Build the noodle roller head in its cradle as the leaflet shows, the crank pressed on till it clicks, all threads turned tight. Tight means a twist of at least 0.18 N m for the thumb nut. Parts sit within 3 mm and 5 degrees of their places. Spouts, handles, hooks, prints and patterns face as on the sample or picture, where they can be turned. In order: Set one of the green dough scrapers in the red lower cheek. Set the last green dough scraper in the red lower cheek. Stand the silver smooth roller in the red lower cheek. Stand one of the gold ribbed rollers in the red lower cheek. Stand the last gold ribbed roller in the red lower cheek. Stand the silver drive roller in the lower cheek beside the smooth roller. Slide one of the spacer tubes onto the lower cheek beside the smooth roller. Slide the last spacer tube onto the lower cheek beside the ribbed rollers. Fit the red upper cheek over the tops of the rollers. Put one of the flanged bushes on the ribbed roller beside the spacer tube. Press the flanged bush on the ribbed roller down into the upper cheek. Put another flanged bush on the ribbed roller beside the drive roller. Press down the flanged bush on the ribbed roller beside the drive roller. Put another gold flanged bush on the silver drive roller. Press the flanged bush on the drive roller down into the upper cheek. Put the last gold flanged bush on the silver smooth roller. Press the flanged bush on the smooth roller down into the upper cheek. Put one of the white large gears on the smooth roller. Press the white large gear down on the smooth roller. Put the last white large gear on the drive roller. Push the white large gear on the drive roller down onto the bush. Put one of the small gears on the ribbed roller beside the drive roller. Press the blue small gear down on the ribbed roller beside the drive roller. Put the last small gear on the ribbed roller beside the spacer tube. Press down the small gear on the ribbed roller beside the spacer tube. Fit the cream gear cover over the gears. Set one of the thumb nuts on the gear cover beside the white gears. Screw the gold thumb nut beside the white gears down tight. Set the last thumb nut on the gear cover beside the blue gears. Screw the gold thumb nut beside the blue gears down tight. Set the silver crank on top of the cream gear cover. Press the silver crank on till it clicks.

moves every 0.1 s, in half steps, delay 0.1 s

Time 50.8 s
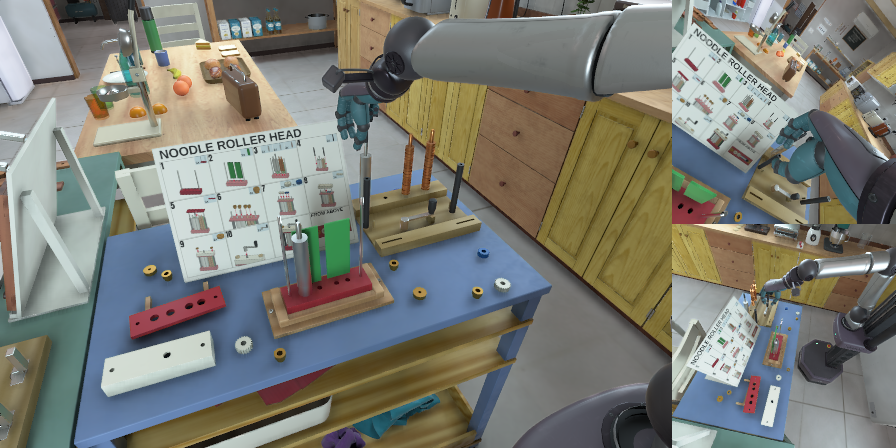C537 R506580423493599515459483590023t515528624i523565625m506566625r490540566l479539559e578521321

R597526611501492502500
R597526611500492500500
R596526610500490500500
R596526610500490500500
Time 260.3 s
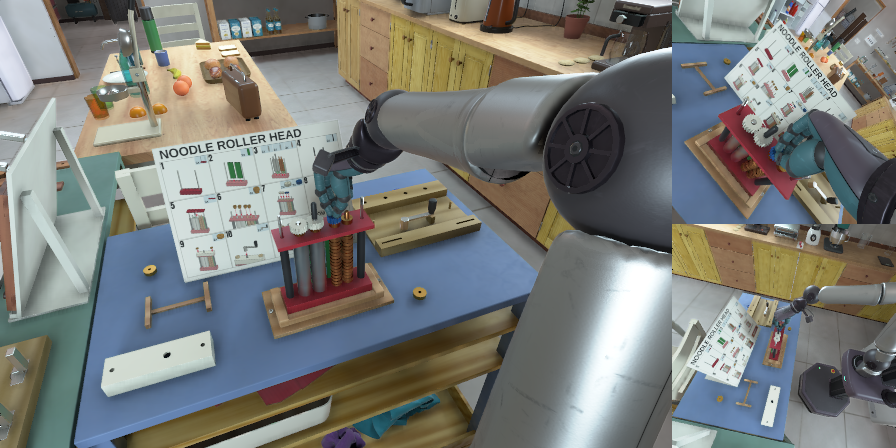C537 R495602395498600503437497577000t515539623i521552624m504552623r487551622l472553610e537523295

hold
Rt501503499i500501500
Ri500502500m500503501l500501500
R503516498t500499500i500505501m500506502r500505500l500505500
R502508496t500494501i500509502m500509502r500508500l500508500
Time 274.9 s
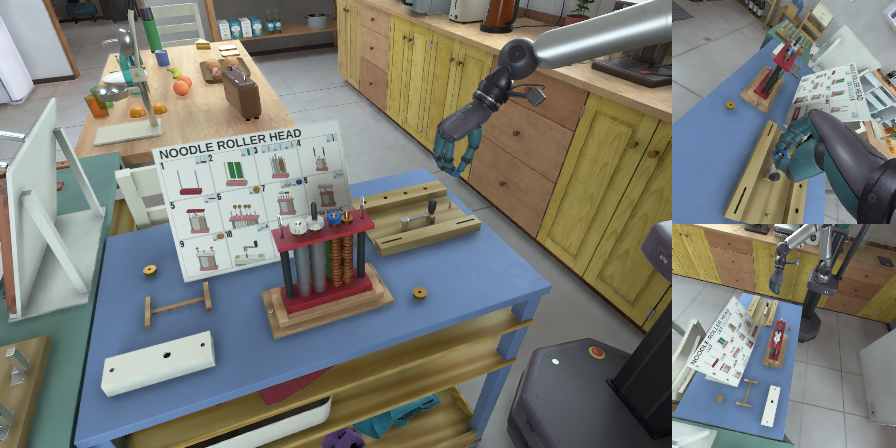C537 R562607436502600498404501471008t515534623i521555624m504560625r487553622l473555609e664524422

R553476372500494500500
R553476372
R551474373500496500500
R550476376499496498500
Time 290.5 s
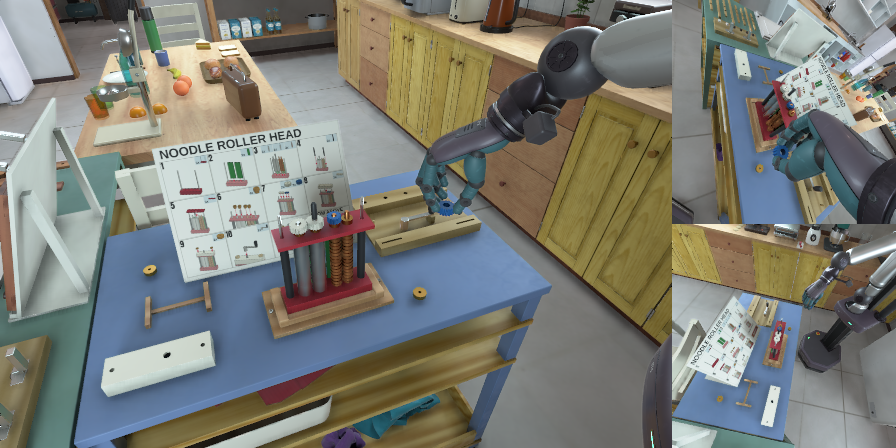C537 R537585374501600499408502539016t516532624i521563626m504564625r487558622l473560609e621502307

B536565434
B535564435
B534563437
B533561438
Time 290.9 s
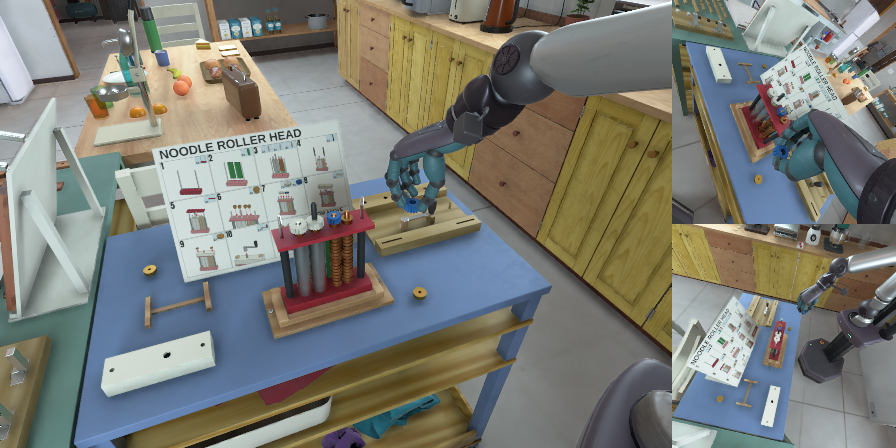C537 R524585377501600499418502557016t516532624i521563626m504564625r487558622l473560609e593502295

B532559440
B531557442
B529555445
B527552448
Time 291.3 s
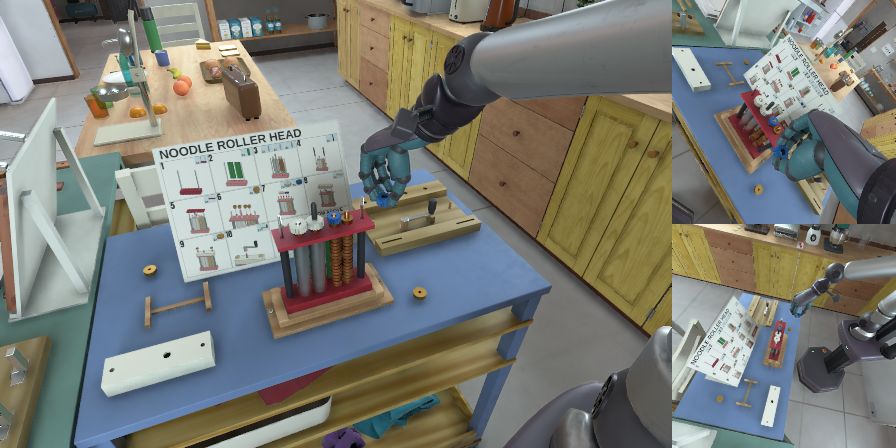C537 R514585381501600499429502570016t516532624i521563626m504564625r487558622l473560609e567502288

B526549451
B524545454
B522542457
B520538461
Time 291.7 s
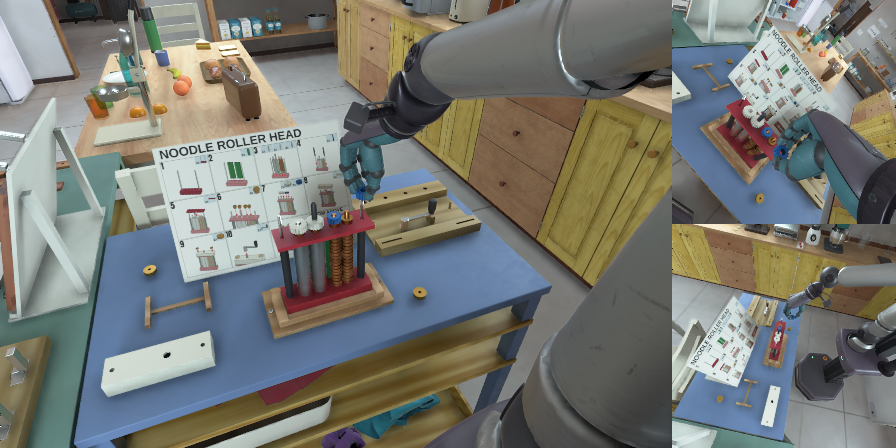C537 R506585386501600499440502580016t516532624i521563626m504564625r487558622l473560609e545502286

B518535466
B515531470
B513526474
B511521478
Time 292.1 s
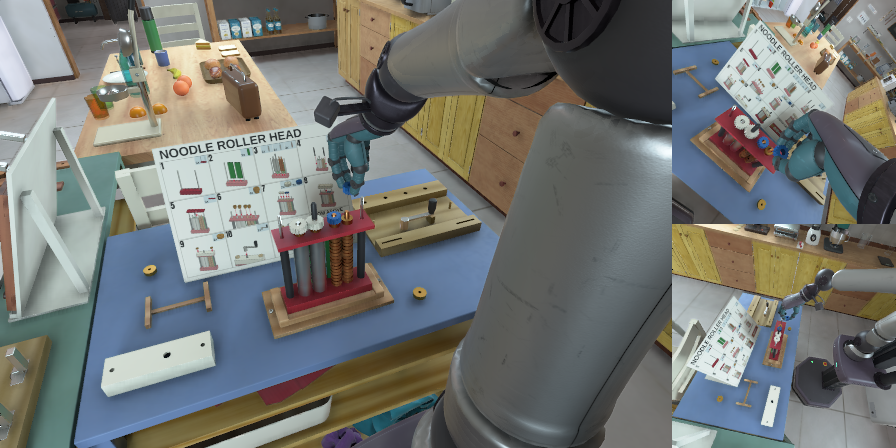C537 R501585390501600498448502585016t516532624i521563626m504564625r487558622l473560609e529502287

B508517483
B506513488
B504508493
hold
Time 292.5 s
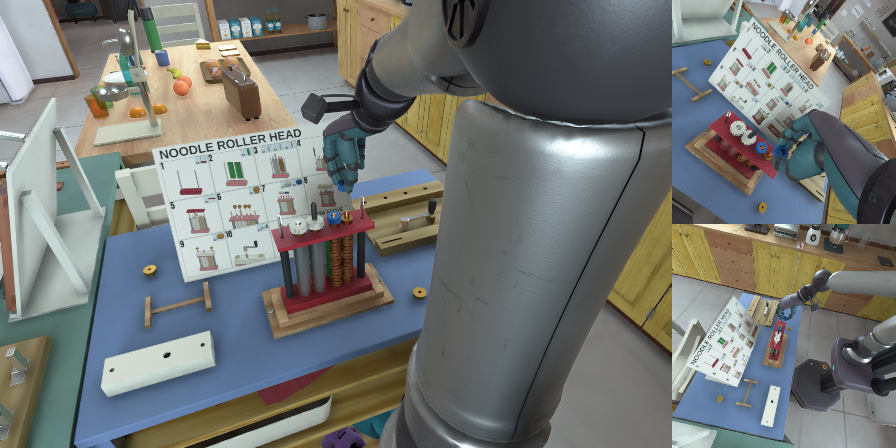C537 R499585393501600498452502588016t516532624i521563626m504564625r487558622l473560609e521502288

hold
hold
hold
hold
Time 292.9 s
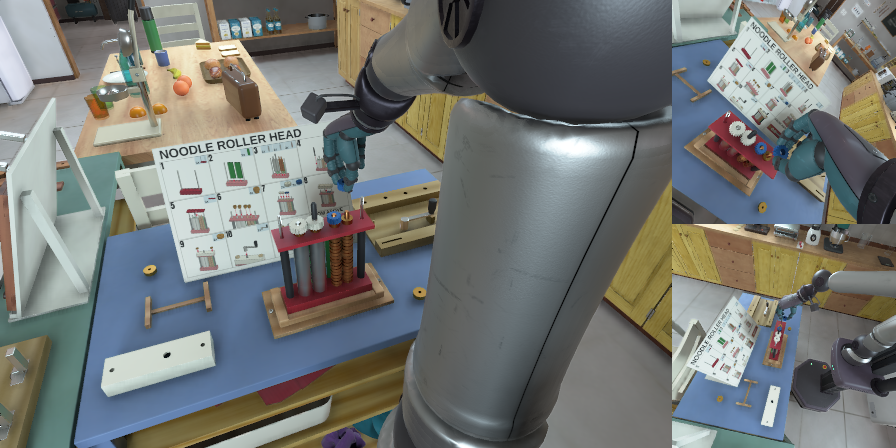C537 R500585393501600498452502588016t516532624i521563626m504564625r487558622l473560609e520502289

R503504505
R505510511500502500500
R507528522500504500500
R506544524499506498500
R504554521
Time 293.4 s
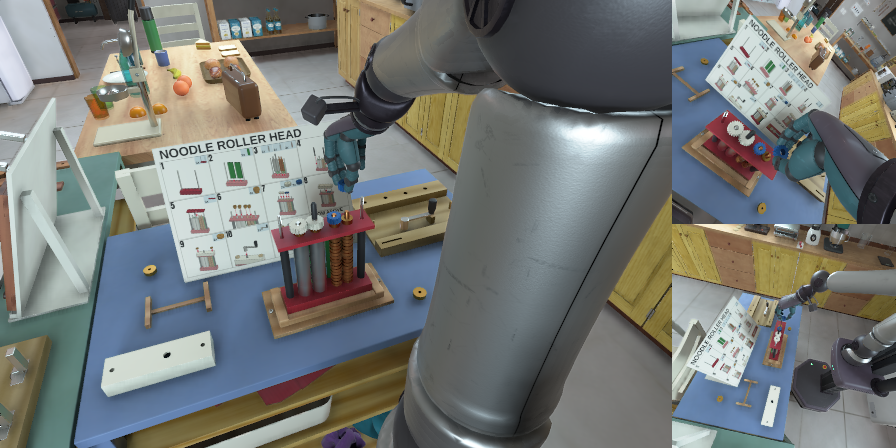C537 R500587394501600498453502588016t516532624i521563626m504564625r487558622l473560609e524502291

R503554515500502500500
R502544506
R501532502
R502518499
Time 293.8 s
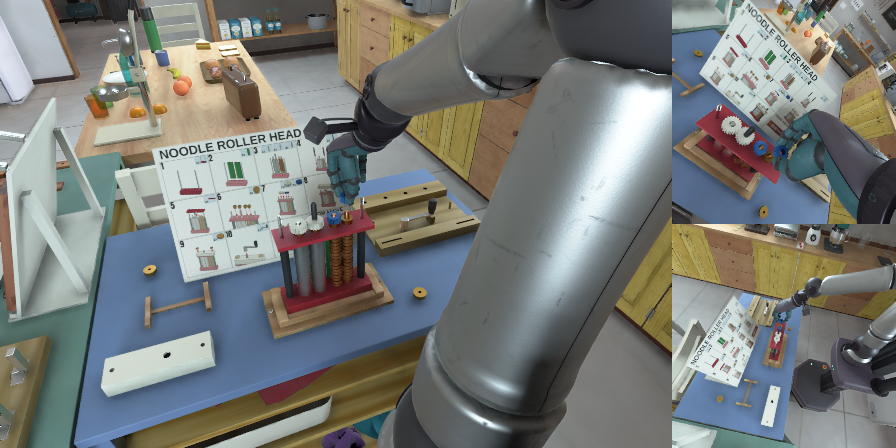C537 R500596397501600498455503589016t516532624i521563626m504564625r487558622l473560609e534503299

hold
hold
hold
hold
hold
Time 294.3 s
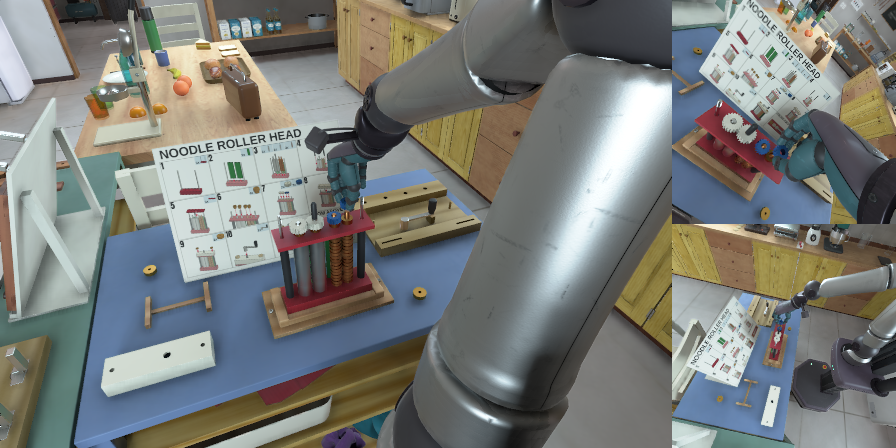C537 R500598398501600498455502589016t516532624i521563626m504564625r487558622l473560609e536503301

hold
R501500497
R501504497
R501508497
R501510497
R501510497
R501510497
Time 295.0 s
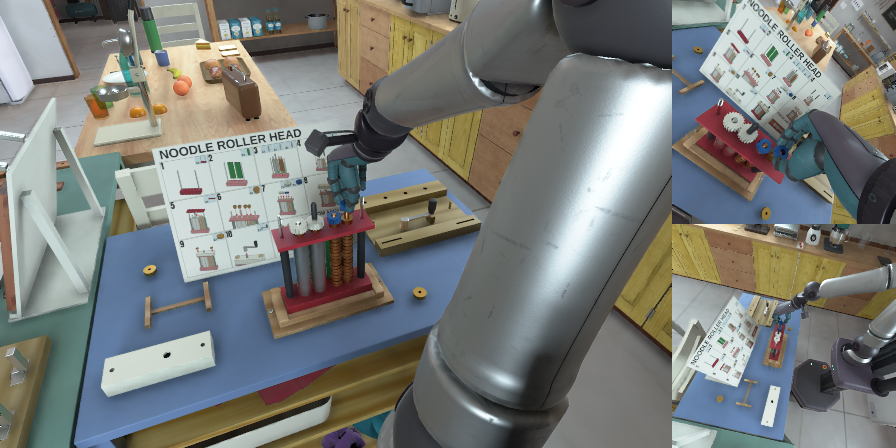C537 R500599397501600498455502589016t516532624i521563626m504564625r487558622l473560609e536503301

R502510499
R502512499
R502512499
R501512497
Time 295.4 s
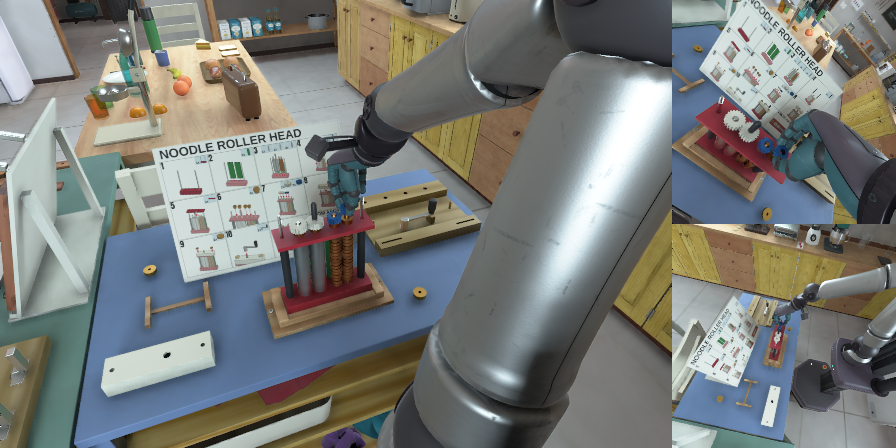C537 R500601397501600498455502589016t516532624i521563626m504564625r487558622l473560609e537504303

R501514497i500495498m500495498
R502498499t500509498
R502496499t500510497
hold
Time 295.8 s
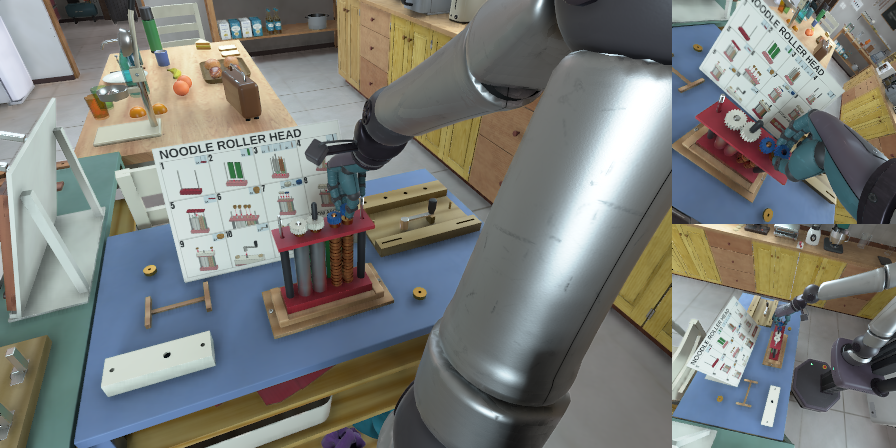C537 R500602397501600498455502589015t516532624i521561625m504563625r487558622l473560609e537504303

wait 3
Rt500507498i500497499
hold
R503500498
R503504498
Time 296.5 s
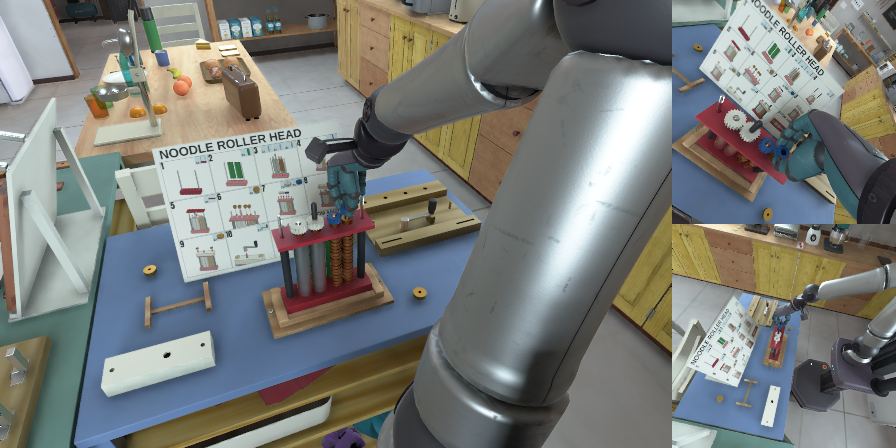C537 R500602397501600498455502589016t516532624i521562625m504563625r487558622l473560609e537504303

R502508496
R501512497
R501514497t500508498
R502500499t500510498i500496500
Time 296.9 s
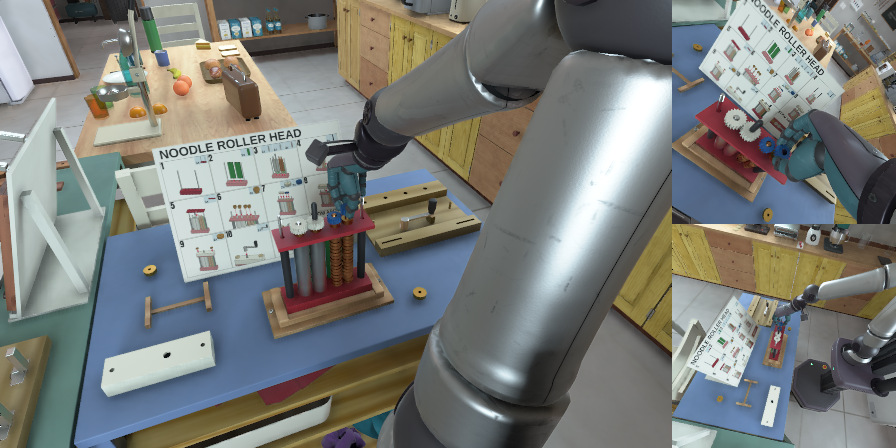C537 R500603397501600498455502589015t516532624i521561624m504563625r487558622l473560609e537504303

Rt500511497i500496499
hold
Rt499510497m500495498
hold
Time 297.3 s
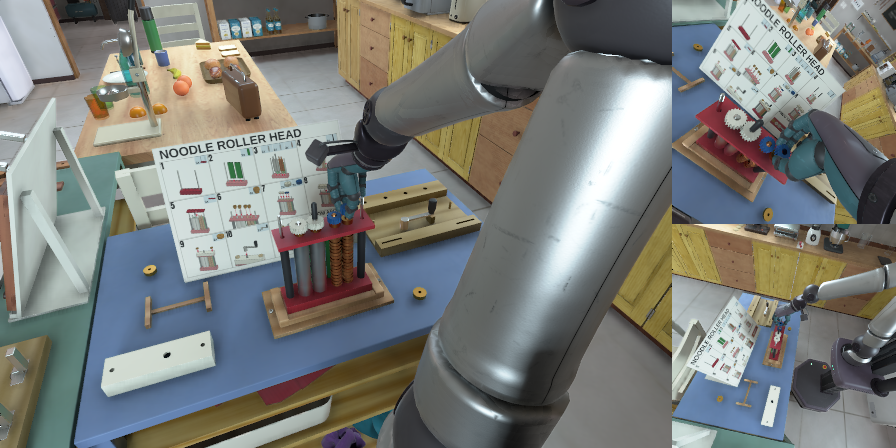C537 R500603397501600498455502589015t516533624i522561625m504563625r487558622l473560609e537504303

hold
R502496499t499509498
R502494499t500504499i500498499m500498499
R503486498503502501500t500499500i500501500m500501500
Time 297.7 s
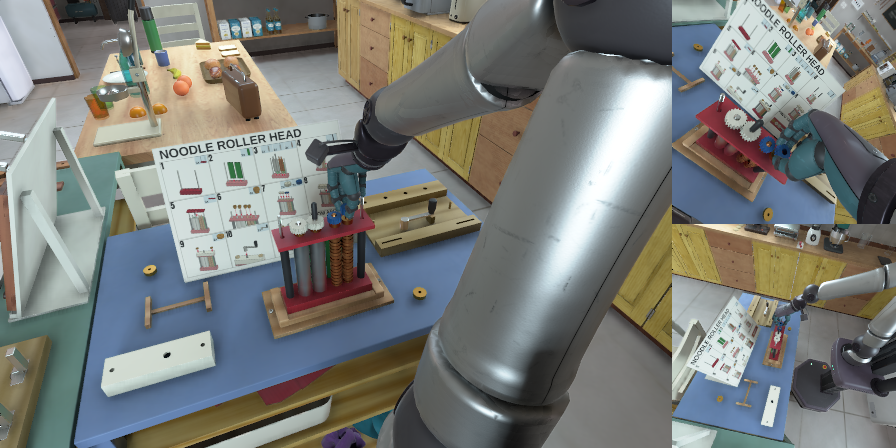C537 R500602397501600498455502589015t516532624i522561625m504563625r487558622l473560609e537504303

R503480498504502502500t500498500i500503500m500503500r500503500l500503500
R503474498507500503500t500496500i500504500m500504500r500505500l500505500
R503478498
R502484499504500502500t500497500m500501500r500508500l500507500
